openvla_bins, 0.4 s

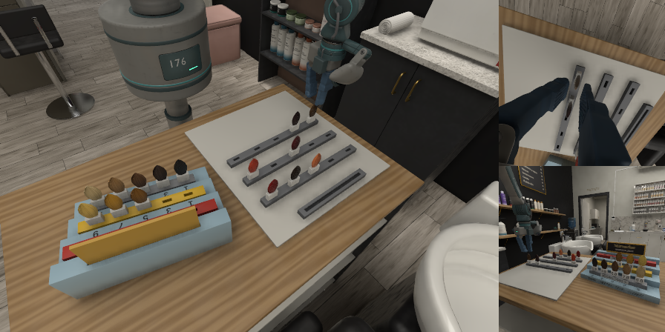R 206 -197 752, -2 66 75, 57 63 -53, 23. Base. Camera 551, 2 -65 -76

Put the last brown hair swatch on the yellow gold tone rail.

127 147 151 128 128 128 65 128 128 128
